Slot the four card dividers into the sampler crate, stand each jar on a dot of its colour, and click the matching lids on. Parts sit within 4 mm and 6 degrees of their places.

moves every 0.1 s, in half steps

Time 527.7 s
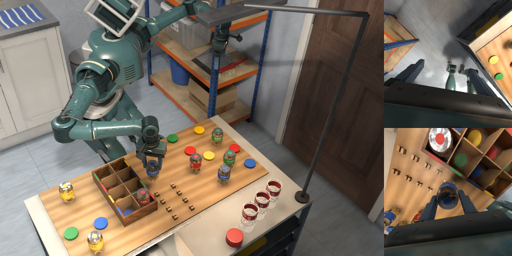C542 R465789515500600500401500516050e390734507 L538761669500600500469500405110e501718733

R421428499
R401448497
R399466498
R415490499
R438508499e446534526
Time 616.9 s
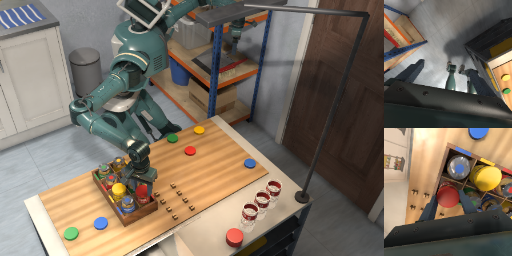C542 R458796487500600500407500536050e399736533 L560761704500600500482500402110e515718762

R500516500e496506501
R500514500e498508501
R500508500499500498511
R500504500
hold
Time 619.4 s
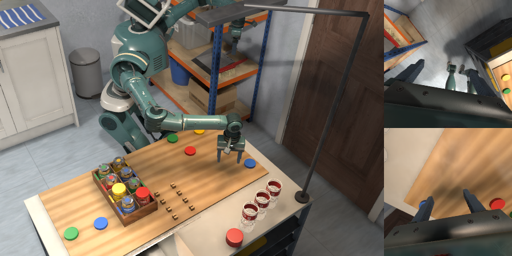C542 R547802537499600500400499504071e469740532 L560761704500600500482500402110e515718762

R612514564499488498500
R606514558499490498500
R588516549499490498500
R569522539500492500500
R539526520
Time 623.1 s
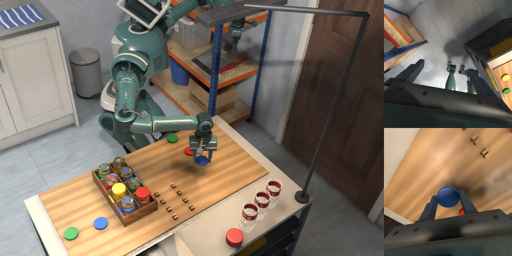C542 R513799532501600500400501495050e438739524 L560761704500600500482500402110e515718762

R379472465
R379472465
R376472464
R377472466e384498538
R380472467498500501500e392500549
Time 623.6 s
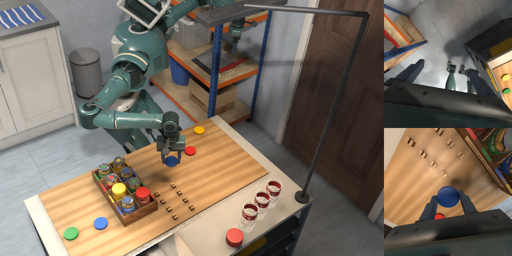C542 R481791523500600500400500495050e406737530 L560761704500600500482500402110e515718762

R379472465e399504556
R382472466e410504558
R382472466e418504561
R386474467501500502500e430500559
R405482473e447500549
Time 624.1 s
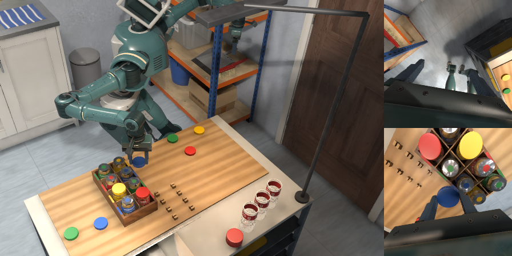C542 R450784514501600500400501495050e382738546 L560761704500600500482500402110e515718762

R424490478e463500539
R452504485e477500523
R478516493e490506514
R495516498e499504503
R500510500
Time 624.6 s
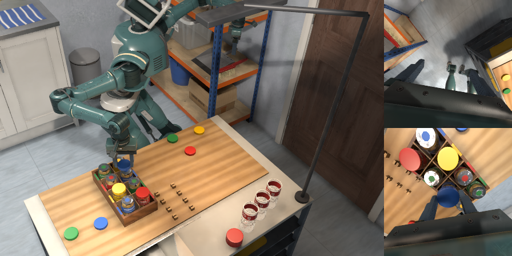C542 R438785510500600500400500495050e376739552 L560761704500600500482500402110e515718762

hold
hold
hold
R503518514
R503534526
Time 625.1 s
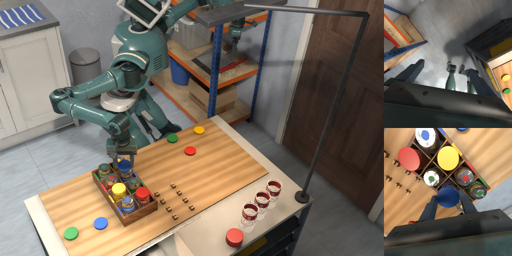C542 R439787511500600500400500495050e376739552 L560761704500600500482500402110e515718762

R501544521
R500542506500504500500
R500534500500524500500e502510499
R502524499500544500500
R500516500500552500500
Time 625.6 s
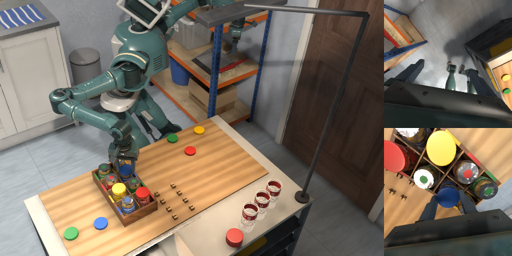C542 R439796514500600500401500511051e375740553 L560761704500600500482500402110e515718762

R500516500500550500500
R500516500499534498500
R500524500502516499500e500510500
R500530500
R500536500
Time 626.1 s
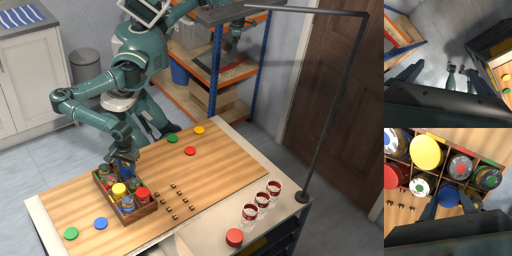C542 R439798514500600499407500536051e375740553 L560761704500600500482500402110e515718762

R499538498502500499500
R497532499
R499510498
R500490500
R500480500
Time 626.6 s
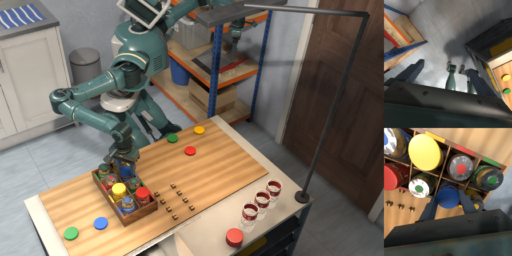C542 R439798514500600500407500536050e375740553 L560762704500600500482500402110e515718762

R498476501
R498486501
Re502504499
R500498500
hold
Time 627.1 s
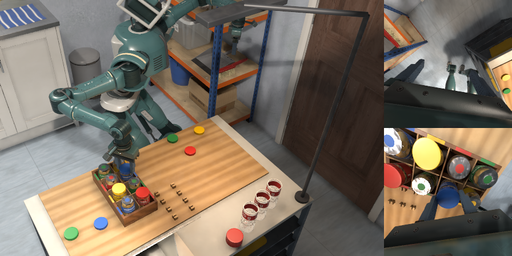C542 R439795514500600500407500536050e375740554 L560761704500600500482500402110e515718762

hold
R499508498
R499516496
R499520498
R500516500
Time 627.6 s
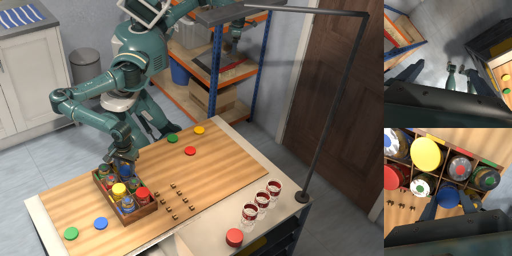C542 R439797514500600500407500536050e375740553 L560761704500600500482500402110e515718762

R500512500
R500508500500500500511
hold
R501508497
hold
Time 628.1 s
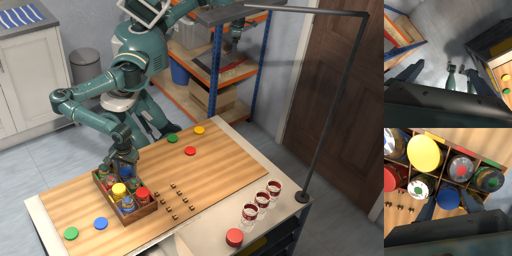C542 R439799514500600500407500536061e375740553 L560761704500600500482500402110e515718762

R500498500
R501486502
R499474503e497500503
R499462503e497502503
R501458502
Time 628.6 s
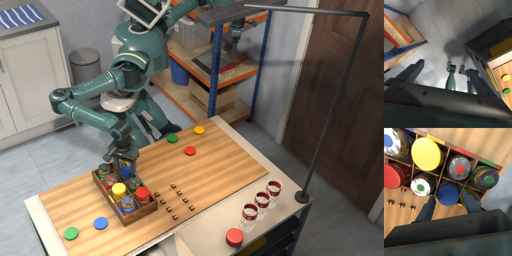C542 R439794514500600500407500536061e375740554 L560761704500600500482500402110e515718762

R501466502
R500478500
R500490500
hold
R500500500
hold
B500499499
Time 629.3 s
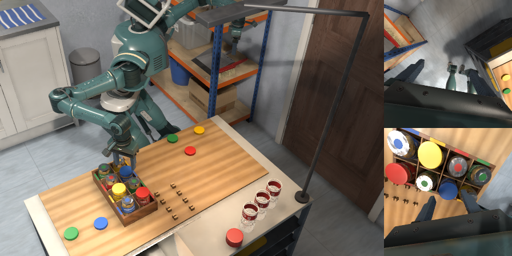C542 R439789514500600500407500536061e375739553 L560761704500600500482500402110e515718762

B496495491
B488487478
B481479464
B478475458
B479477460
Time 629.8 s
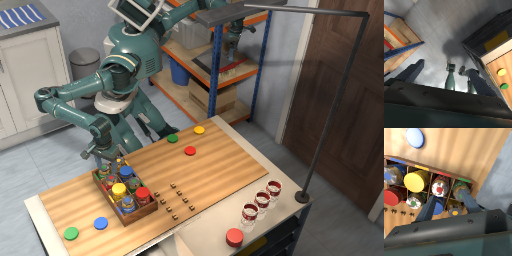C542 R418789508500600500410500544061e358739553 L555761686500600500473500404110e516718749

B485483470
B493492486
hold
hold
hold
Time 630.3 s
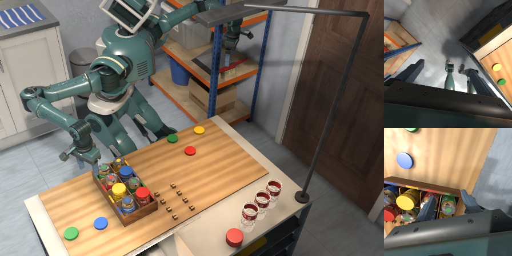C542 R405789506500600500413500549061e347739554 L552761676500600500468500405110e516718740

hold
hold
hold
R503488490500496500500
R507480478500490500510
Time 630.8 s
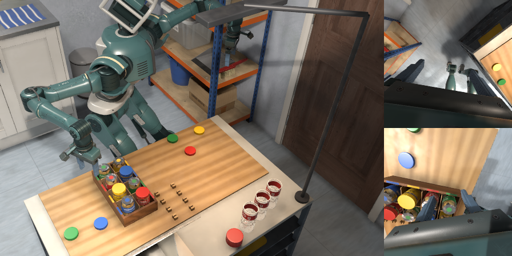C542 R405788504500600500412500547061e347739553 L552761676500600500468500405110e516718740

R517500447500480500500
R528530418500468500500
R536548400500462500500e557506428
R538550393498458501500e565506428
R536550393498458501500e574502429
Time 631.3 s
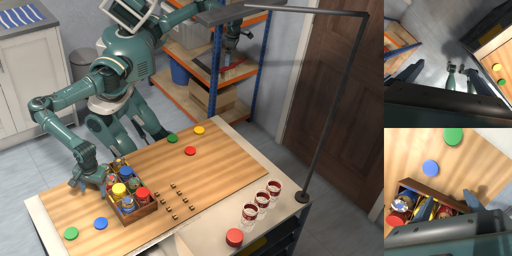C542 R413796481500600501402500518071e359739538 L552761676500600500468500405110e516718740

R534550399498460501500e577502436
R528548418497468499500
R523544439497476499500
R511538466498486501500
R503528486
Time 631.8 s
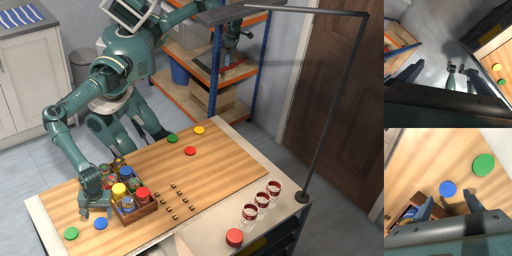C542 R419808465500600500400500496071e375739526 L552761676500600500468500405110e516717740

R499516498
hold
R500500500
hold
R500502500
R503516501
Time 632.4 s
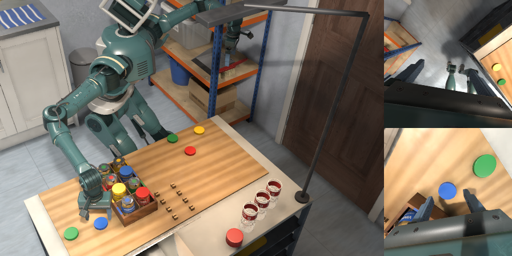C542 R419809465500600500400500496071e376739525 L552761676500600500468500405110e516717740

R503530503
R503540503
R501542502
R501534502
R502522499500500500468
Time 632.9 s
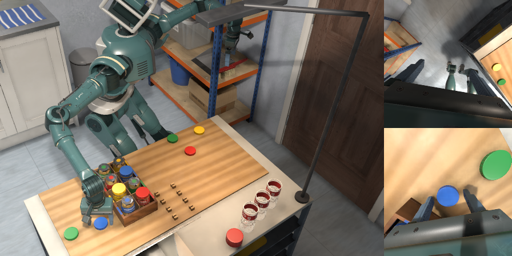C542 R419819466499600500400499496071e378739524 L552761676500600500468500405110e516717740

R502510499
R500504500
hold
hold
hold
R500498500
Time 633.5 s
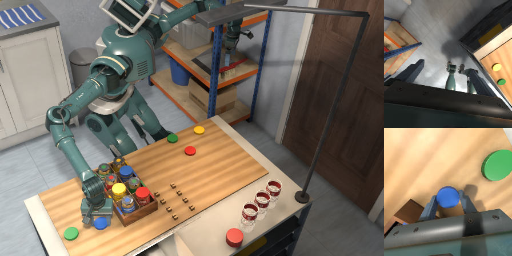C542 R419820466500600500400500496050e379739524 L552761676500600500468500405110e516717740

R500482500
R503460501
R512430504e481504513
R527408509
R550400516
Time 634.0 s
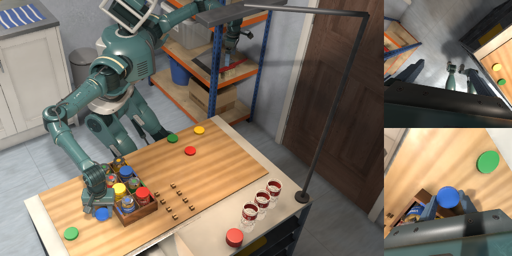C542 R423804467500600500400500496050e376739525 L552761676500600500468500405110e516718740

R569404522
R578408523500498500500
R576416523
R565440521
R553466517
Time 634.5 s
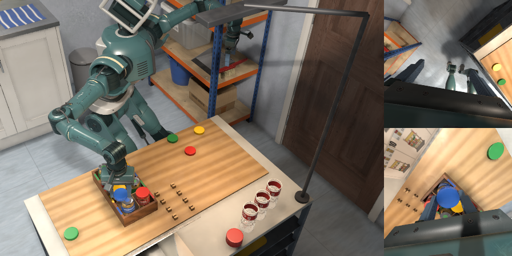C542 R442783473500600499400500495050e384738521 L552761676500600500468500405110e516718740

R531496508
R511514502
R502518499
R500510500
hold
